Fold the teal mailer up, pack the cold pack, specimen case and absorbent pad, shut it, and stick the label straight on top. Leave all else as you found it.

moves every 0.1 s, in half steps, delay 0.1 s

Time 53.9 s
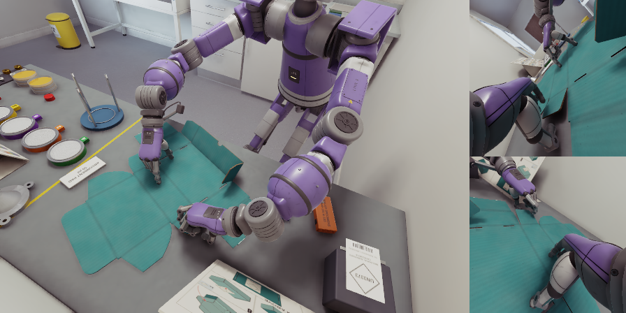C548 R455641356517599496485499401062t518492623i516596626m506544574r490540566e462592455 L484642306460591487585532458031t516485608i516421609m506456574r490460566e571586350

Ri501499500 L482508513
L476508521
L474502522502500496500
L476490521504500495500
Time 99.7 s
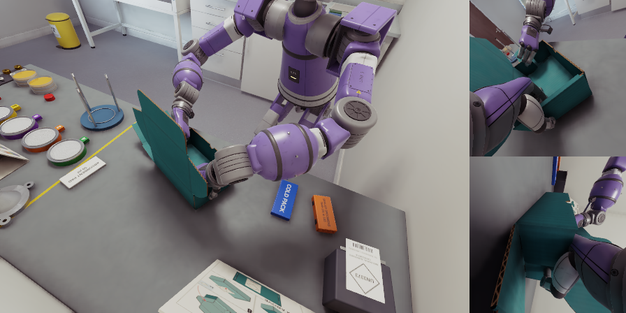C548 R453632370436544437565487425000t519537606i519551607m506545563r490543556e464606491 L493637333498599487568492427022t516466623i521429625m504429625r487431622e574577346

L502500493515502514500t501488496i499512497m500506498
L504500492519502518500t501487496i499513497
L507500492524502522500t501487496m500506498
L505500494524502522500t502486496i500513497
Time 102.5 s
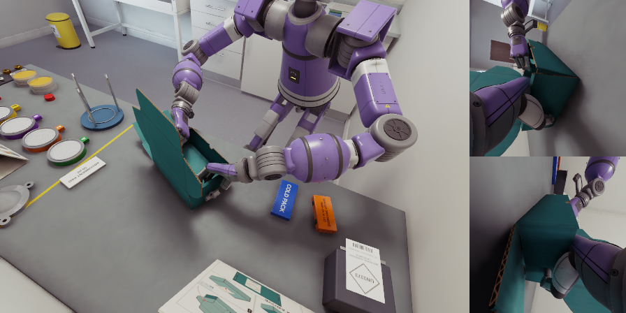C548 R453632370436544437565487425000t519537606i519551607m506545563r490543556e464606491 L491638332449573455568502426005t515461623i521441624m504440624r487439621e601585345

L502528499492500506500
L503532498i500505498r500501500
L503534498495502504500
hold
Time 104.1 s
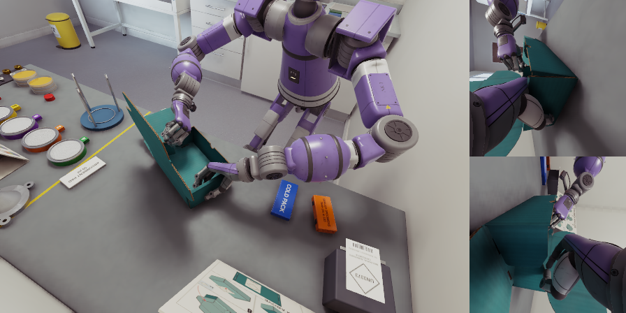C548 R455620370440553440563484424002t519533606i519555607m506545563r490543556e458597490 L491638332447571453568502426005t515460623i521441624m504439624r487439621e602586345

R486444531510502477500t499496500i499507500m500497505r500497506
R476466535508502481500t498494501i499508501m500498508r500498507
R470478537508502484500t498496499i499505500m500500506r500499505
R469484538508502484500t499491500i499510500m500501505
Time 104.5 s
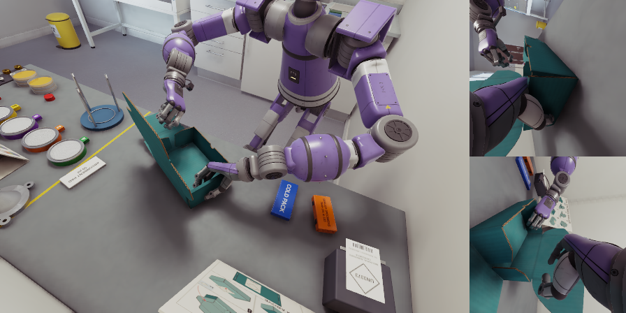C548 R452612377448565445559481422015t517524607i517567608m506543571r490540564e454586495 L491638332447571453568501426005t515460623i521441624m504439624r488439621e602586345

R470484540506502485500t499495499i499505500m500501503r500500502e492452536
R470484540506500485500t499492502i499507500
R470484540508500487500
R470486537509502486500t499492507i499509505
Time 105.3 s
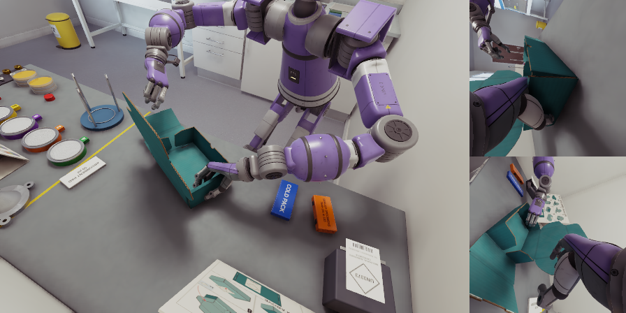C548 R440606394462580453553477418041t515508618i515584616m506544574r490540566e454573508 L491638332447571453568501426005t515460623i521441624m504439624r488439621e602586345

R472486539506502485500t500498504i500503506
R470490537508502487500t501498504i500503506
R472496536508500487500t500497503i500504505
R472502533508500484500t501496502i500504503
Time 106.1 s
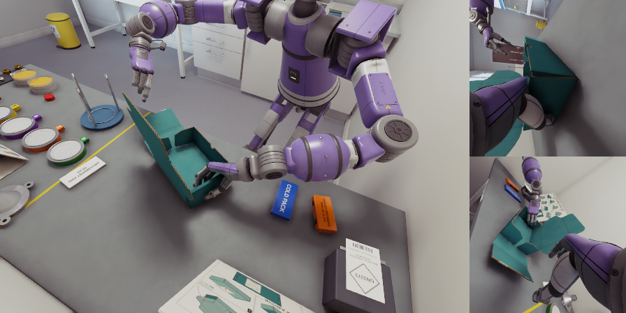C548 R429608408478590462546475415055t515499624i515595625m506544574r490540566e455571513 L491638332447571453568501426005t515460623i521441624m504439624r488439621e602586345

R477540520508502484500t500495500i500504500
R477542520508502484500t500495500i500504500
R476540521508502487500t500496500i500503500
R476542521508502487500t500496499i500504499e498504491
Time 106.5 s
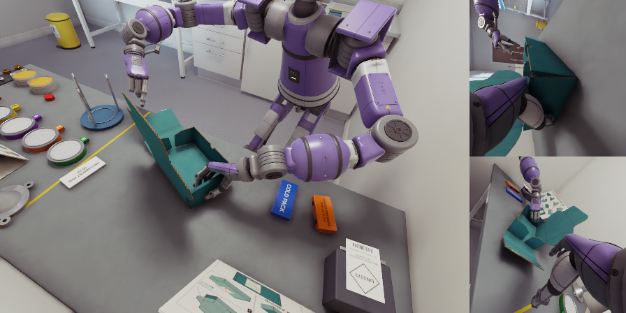C548 R425616413488594467543475413065t515492624i515601625m506544574r490540566e455574511 L491638332447571453568501426005t515460623i521441624m504439624r488439621e602586345

R476542521506502485500t500496499i500504499
R474542519506502485500t500496499i500503499
R482534516506500488500
hold
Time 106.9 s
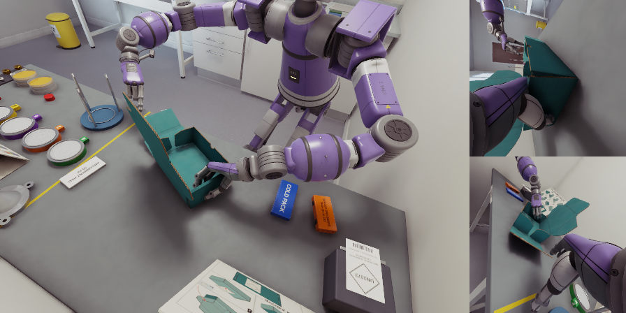C548 R421624417496596471540475412070t515488623i515604624m506544574r490540566e454575509 L491638332447571453568501426005t515460623i521441624m504439624r488439621e602586345

R498504501 Lt502488496i499507498r499501500
hold
hold
hold
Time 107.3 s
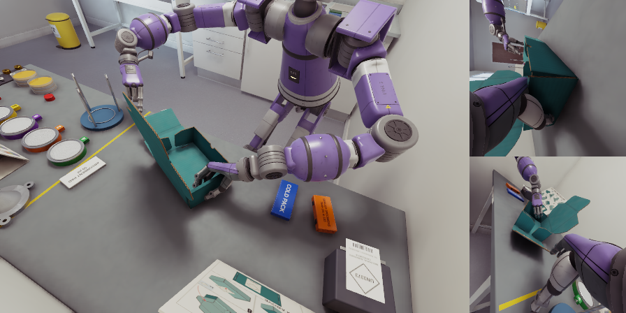C548 R421625418497596471539475412072t515488623i515605624m506544574r490540566e454576508 L491638332447571453568501426005t515460623i521441624m504439624r487438622e602586345

Ri501501500 Lr501503499
Rm500500504r500500501
R499500498i503501500m499501520r500498513
Ri505500500m498522542r499507537
Ri505500500m498555544r497544553
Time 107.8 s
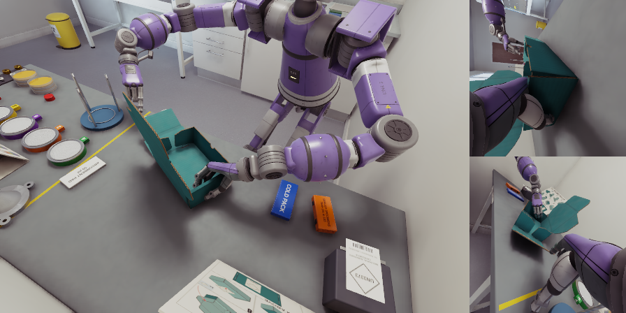C548 R420625418497596471539475412073t515487623i518605624m505546598r490538583e454576508 L491638332447571453568501426005t515460623i521441624m504439624r488439621e602586345

Rm499553528r498561540
Ri501501500m500537508r499551516
Rm500517500r500524500
Rr500513498
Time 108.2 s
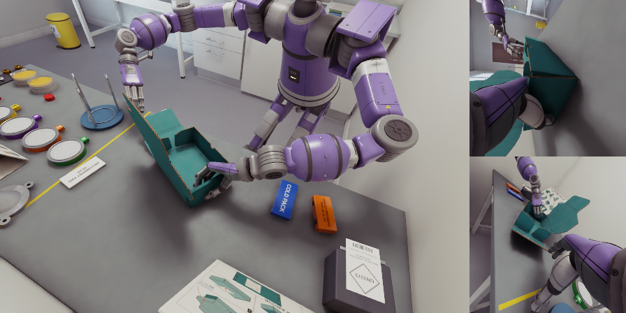C548 R420625418497596471539475412096t515488623i521606624m504603626r488599623e454576508 L491638332447571453568501426005t515460623i521441624m504439624r488439621e602586345

R502502499t500502501i500497501m500501499r500505498
R508510501503504500500
R515520504506506501500t500502501i500496501r500499500
R521526504507508502500t500504501i500496501m500499500r500498500
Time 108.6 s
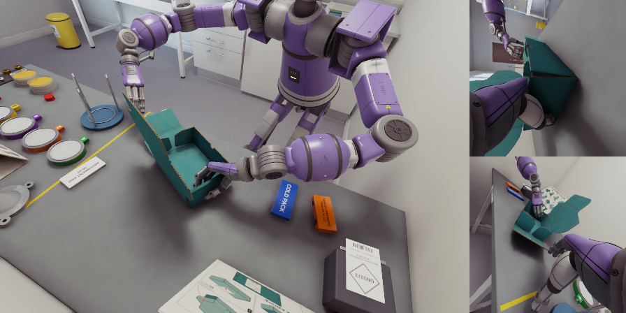C548 R422627418496596473537476410096t515490624i521603625m504604625r488604621e455576510 L491638332447571453568501426005t515460623i521441624m504439624r488439621e602586345

R524528505507508502500t500513503i500491502m500496501r500496500
R521524502504508502500t500504500i500498500m500496500r500496500
R520520497504506502500t500511502i500494501m500496500r500495500
R519514488504504502500t500497499i500502499m500499500r500498500
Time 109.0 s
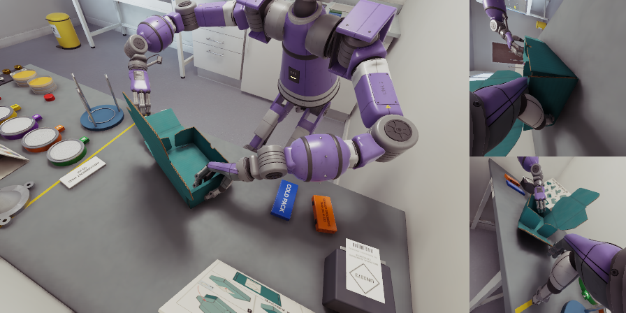C548 R426631419493597477533480408084t515499625i521597626m504599625r488599622e456576513 L491638332447571453568501426005t515460623i521441624m504439624r488439621e602586345

R517506482503500500500t500501500i500501500m500499500r500498500
R513496478489494496500t500512501i500494501m500496500r500499500
R512490479476490491500t501525501i500486502m500492500r500498500
R510488480468490487500t502536497i500479501m500489500
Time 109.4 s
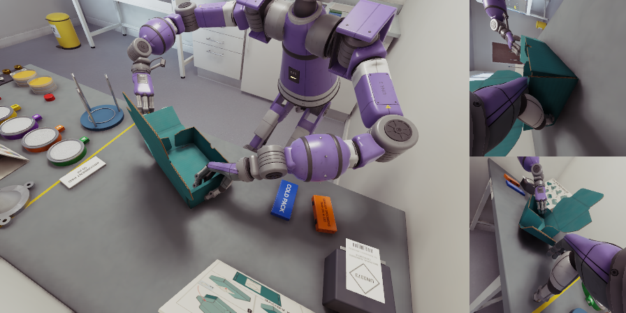C548 R430631415497595470535473410066t515511627i521590627m504594625r488597622e456578512 L491638332447571453568501426005t515460623i521441624m504439624r488439621e602586345

R510486477468490487500t502529494i500483499m500490499r500498500
R518478467472488489500t499476498i500512498m500504500
R525468456477486490500t498486501i500498498m500489500r500482500
R530464450486486491500t498484500i500501498m500492500r500485500e493508470
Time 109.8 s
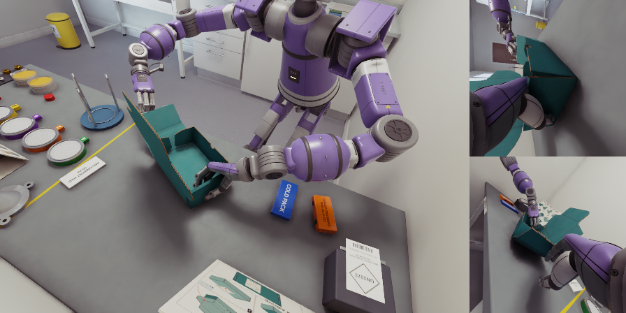C548 R434626408508587452539453421056t515514625i521585627m504587626r488591622e456583509 L491638332447571453568501426005t515460623i521441624m504439624r488439621e602586345

R533464448491486494500t500491499i500504499m500499500r500498500
R533468448494486495500t500485500i500514500m500512500r500511500
R535476449496488495500t500498500i500501500m500503500r500501500
R535482449496488495500t500499500i500500499m500504500r500501500
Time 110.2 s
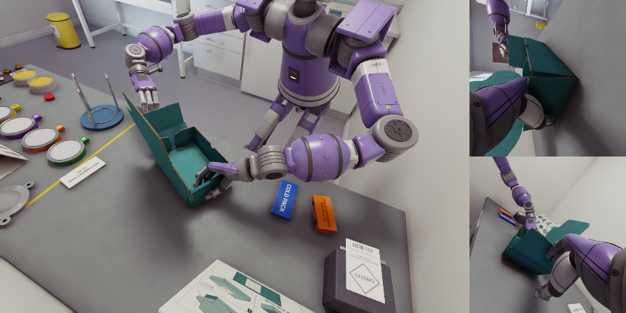C548 R441619397516584448544447427068t515505625i521589626m504587626r488589622e455584502 L491638332447571453567501426005t515460623i521441624m504439624r488439621e602586345

R535488446494488495500t500498500i500502500m500506500r500502500
R535494446494486495500i500505500m500509500 Li500508497r499501500
R535500446495488494500t500498500m500503500r500502500
R537504445495488494500m500498500e499514446
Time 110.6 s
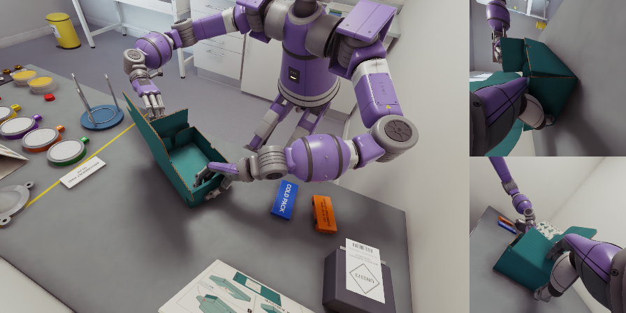C548 R449618386524581447548443434072t515504625i521589626m504593626r488591622e454588492 L491638332447571453567502426005t515460623i521441624m504439624r487439622e602586345

R533512448496488495500i500499500m500498500r500498500e502512446
R530520453503486500500t500502500r500497500 Lr501502499
R526526461512488506500t501515500i500492500m500496500r500496500
R520524470517492510500t502530497i500485499m500492499
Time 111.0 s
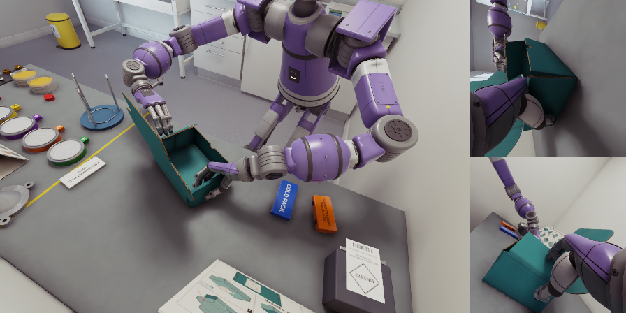C548 R454620378529581450553442438068t515505625i521586626m504591626r488589622e454589483 L491638332447571453568501426005t515461623i521441624m504440624r487439622e602586345

R513520480520496513500t502533494i500482498m500489499r500497500
R508518487520500513500t499490500i501504500m500498500
R510516487520500513500t499484501i501506500m500498500r500495500
R512520486522500516500t499479501i500511500m500501500r500498500
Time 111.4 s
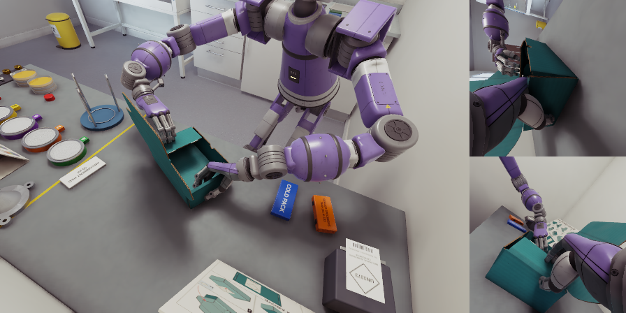C548 R457624375523590463559457432050t515516624i521581625m504583625r488584622e454586475 L491638332447571453568501427005t515461623i521441624m504440624r488439621e602586345

R507522490524500519500t500494500i500503500m500498500r500497500
R504524492526502521500t500501500i500500501
R505524494524502519500t500505500i500497500m500498501r500497500e495468476
R504522495522502519500t500505500m500499500r500496500
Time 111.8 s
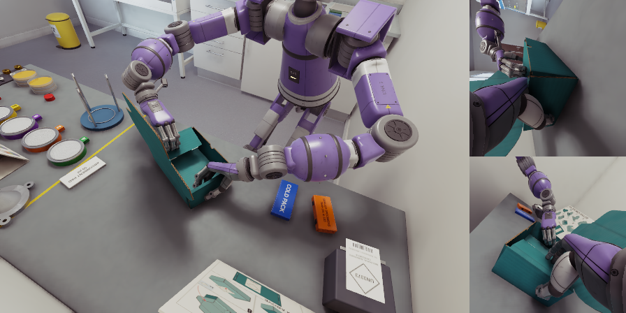C548 R458629373510597479563477426055t515512624i521583626m504581625r488581622e453581470 L491638332447571453568501427005t515461623i521441624m504440624r488439621e602586345

R499520498520502517500t500507500i500497500m500499500
R499522498519502516500i500498500
R499522498518502514500t500506499i500496500m500497500r500498500
R497522500515502514500t500505499i500495500m500496500r500496500
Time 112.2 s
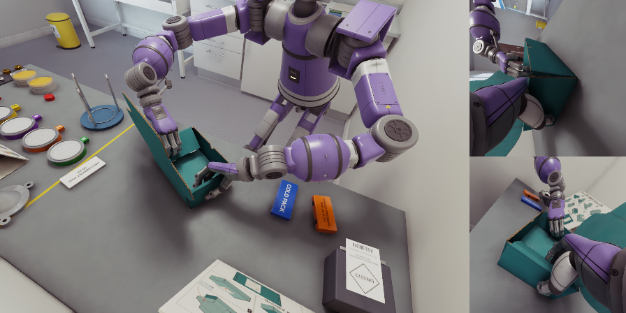C548 R458632374500600491564493423047t515518624i521580625m504580625r488578622e453578467 L491638332447571453568501427005t515461623i521441624m504440624r488439621e602586345

R497522502514502512500t500504500i500495500m500496500r500495500
R498520501514500512500t500504500i500496500m500496500r500495500
R497520502514500512500t500504500i500496500m500496500r500496500
R495512504509500508500i500496500m500496500r500497500
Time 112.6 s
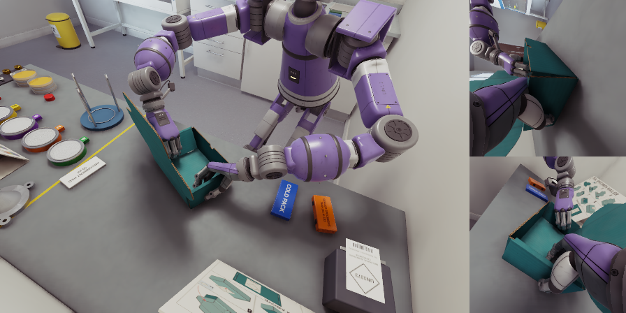C548 R457637375490599502563508423036t515524624i521575625m504575625r488572622e453575462 L491638332447571453568501427005t515461623i521441624m504440624r488439621e602586345

R495506504t500503500i500496500m500497500r500498499
R495500504500500503500t500503500i500496500m500497500r500498499
R494500505t500504500m500497500
R494500505t500503499i500496499m500496500
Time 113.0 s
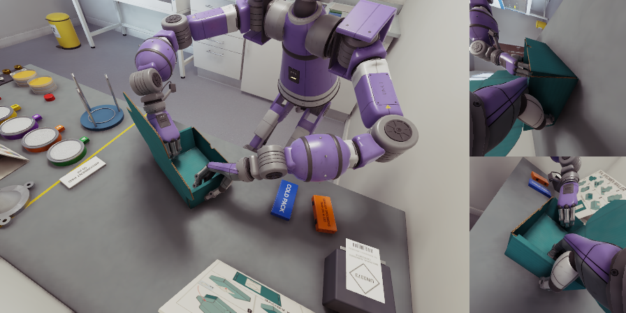C548 R456637376488599503563510423029t516528624i521572626m504572625r488570621e453575463 L491638332447571453568501426005t515461623i521441624m504440624r488439621e602586345

R494500505498500501500t500503499i500495499m500496499
R495500504498500504500t500503499i500495499m500496499
R495500504497500502500t500503499i500495499
R494500505493500498500t500504499m500496499
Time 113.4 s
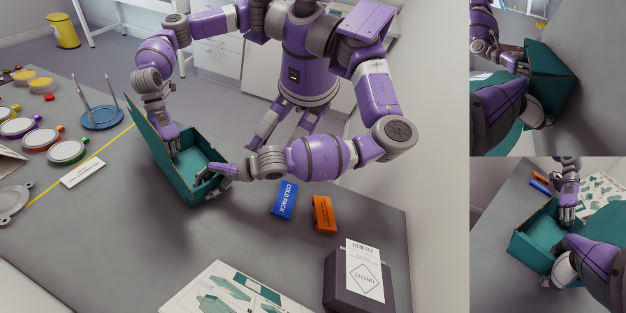C548 R456637376486599501563510423024t516531623i521570625m504570625r488569621e453575464 L491638332447571453568501426005t515461623i521441624m504440624r488439621e602586345

R494500505490500493500t500504499i499494499
R494500505485498486500t500504499i499493499m500495499
R495500506480498483500t500504499i499493499
R492500506474498479500t500505499i500492498m500495499
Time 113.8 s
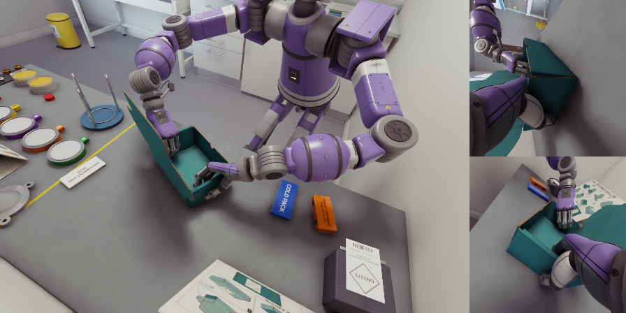C548 R455637377494599491564497423019t516535622i521569625m504569625r488569621e452579469 L491638332447571453567502426005t515460623i521441624m504439624r488439621e602586345

R492500506474498479500t501506499i500491498m500494499r500499500
R492500503482498486500t501507499i500490498
Rt501507498i499489498m500493498
Rt501509497i499489497m500492497r500499500
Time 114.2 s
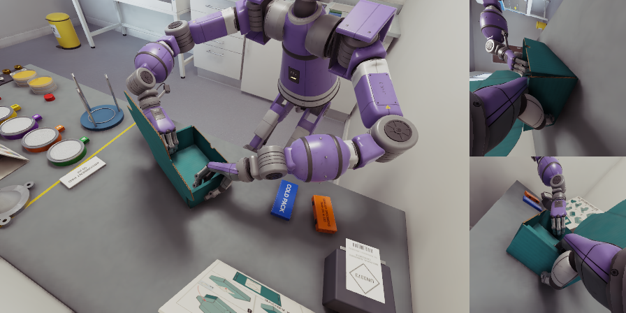C548 R455637377504598479564481425014t516538622i521566625m504567625r488568621e453583473 L491638332447570453567502426005t515460623i521441624m504439624r488439621e602586345

Rt501510497i499489497
Rt501511497i500489497m500493498r500498500
Rt501512496i500489497m500493498
Rt501513495i500489497m501493498r500498500
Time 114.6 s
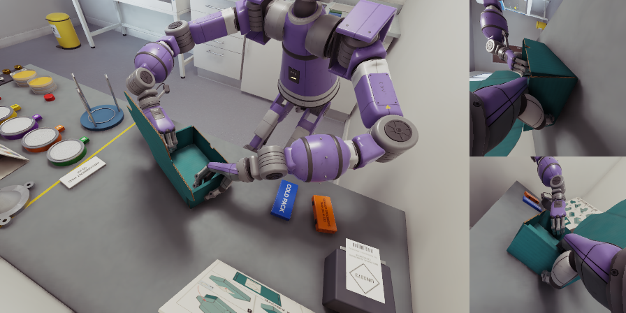C548 R455637377504598479564481425007t516540621i521562624m504562624r488567621e453583473 L491638332447571453567502426005t515460623i521441624m504439624r488439621e602586345

Rt501514494i500490497m501494498r500498500
R502500499t502515494i499490497m500495498r500498500
Rm500494498r500498500
R502502499496502508500t502517493i499489496r500498500e496490508 Lt502489496r500501500
R500502497491502522500t502518493i500488496m500493498r500498500 Lt502490497i499507498
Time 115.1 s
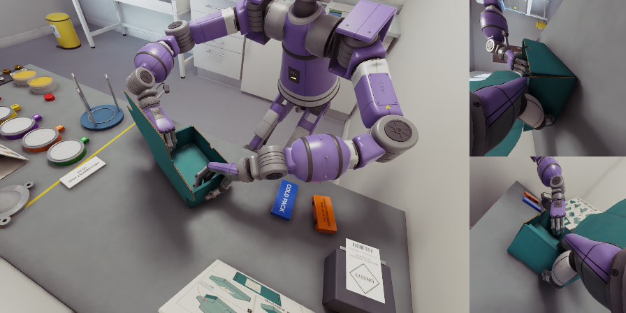C548 R455637377504598479564481425004t515541621i520560624m504560624r488564621e453583474 L491638332447571453567502426005t515460623i521441624m504440624r488439621e602586345

R502502496487502530500t502514494i500490496m500494498
R502502496487502530500t501511496i500492497m500495498 Lt502490497
R501502494486502531500t501509497i500493498r500499500 Li500506498
R499504496486502531500t501508497i500495498m500496498 Lr500502499
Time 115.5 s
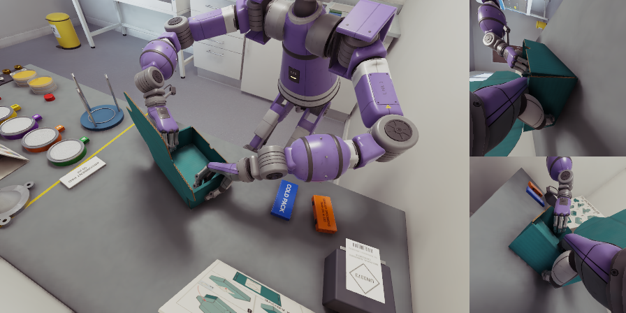C548 R454637377487595472565487425004t516541622i521560624m504561625r488563621e452581478 L491638332447571453568501426005t515461624i521442624m504440624r488439622e602586345

R499504496486502531500i500496499 Lm501501499
R498504497486504531500 Lr500501500
R498504497486504531500t500508497 Lt502490497
R499506496486502531500t500507498m501496499
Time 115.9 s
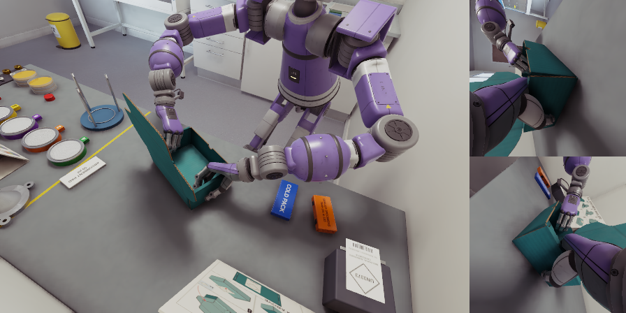C548 R454637375464585462566495425005t516540622i521560624m504561625r488563621e451580482 L491638332447570452568501427005t516462624i521442624m505440624r487440621e602585345

R498510497486500525500 Lr500501500
R496514498487500520500 Li499505498
R494518499489500516500 Lm499500500r500501500
R496522501490500513500
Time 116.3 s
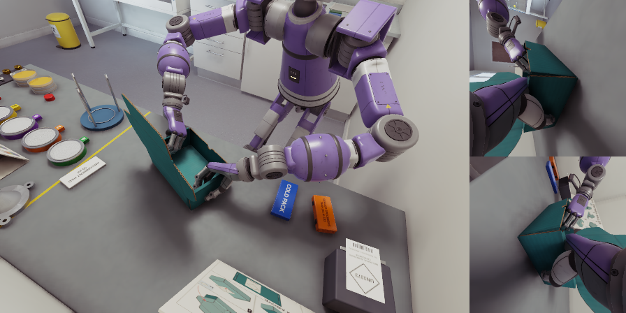C548 R453638375451575455566498425005t517540623i522560625m504561625r488562621e452584485 L491638332448570452568501427006t516462624i521442624m505440624r487441622e602585345

R497526502493500510500t498508497i499496499
R495532504t498507498i499495499 Lt501489496i500504499r500502499
R495532504497500510500m500496498
Re506520505
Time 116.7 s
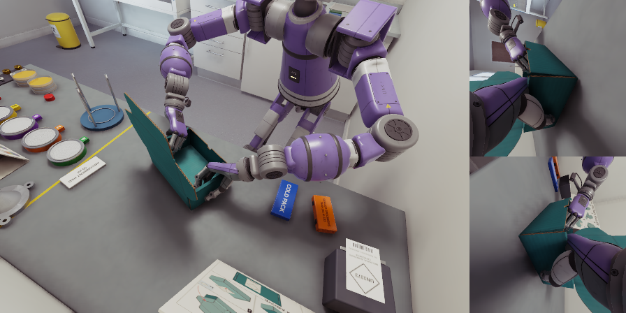C548 R453638375450573454565497424006t517539623i521559625m504560625r488562621e453585485 L491638332448570452568501427006t515462624i520442624m504440624r487441621e602585345

R494524502 L499510498500504503500r500501500
R496516501 L496508498500508503500
R496508501496498508500 L493506498500510500500
R496500498 L492502499500510500500
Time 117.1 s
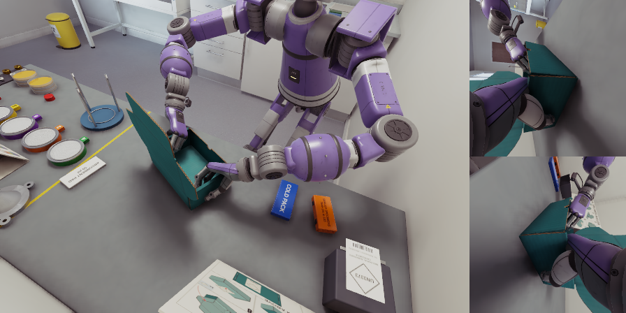C548 R453638375449573454565498424006t517539623i521559625m504560625r488562621e452584485 L490638332447571453567501426006t516463624i521442624m504440624r487441622e601586345

R498498491495492506500 L504502499500502503500
R504498479494482505500t499509497i500495498 L524502502500490503500
R508500471495476504500m500497499 L539504506501482502500
R510502467497474502500 L544506509501478502500
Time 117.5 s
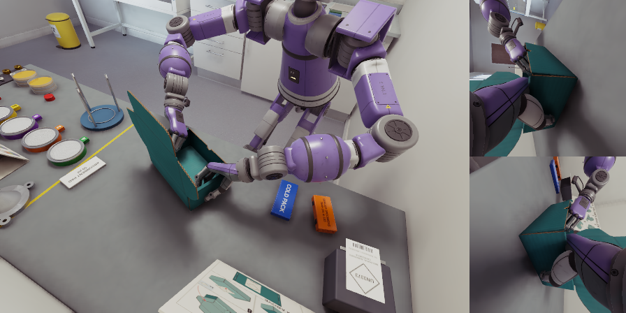C548 R454638372451572450571498429005t517538623i521558624m504559625r488562621e451580482 L493637331449570451570500428006t515462624i521442624m504440624r487441622e605584345

R512502469497474502500m500498500 L543506511501478502500
R509502468497476502500i500497499 L542506509501478502500r500502499
R510502467497476502500 L540506507501478502500
R512502466498476501500t498511496 L539506508500478500500t502488496e536518515
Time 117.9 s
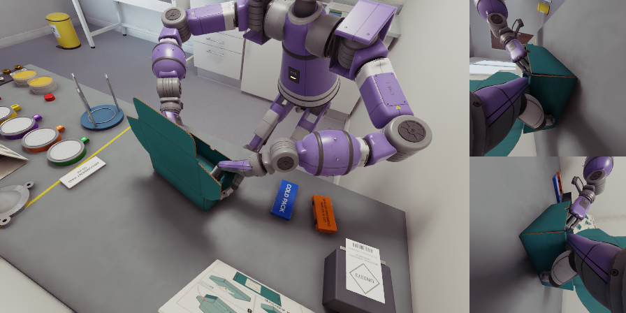C548 R456637366460571442581499442005t518538624i521558624m504558625r488562621e451575474 L502637333457570443580501441006t515463624i520443624m504440624r487442621e614588347

R515502466498474501500t498510496 L539506508500476500500
R516502468498474501500t498509497 L537506510500478500500t502489497i500503499r501500500
R515502476497482500500t499504499i500498500m500499500 L529506506501484502500t501495498i500501499r501500500
Rt500499500i500501500m500501500 Lt500500499i500499500r499500500
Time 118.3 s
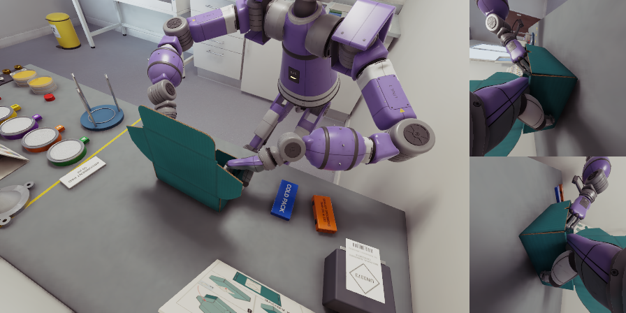C548 R459637360470571437590499456006t517538623i521558624m504558625r488562621e453582469 L509637334467570437589501454007t515463624i520443624m504440624r488442621e620591350

R504502495t500499500r500501500 L504506499500498500500t500501500m500499500r499499500
R502502499498498501500t500499500i500502500m500502500r500502500 Lt500501500i500498500m500498500r499498500
Rt500498500i500503500m500503500r500503500 Lt500501500i500497500m500497500r500497500
Rt500497500i500504500m500504500r500505500 Lt500503500i500496500m500495500r500495500
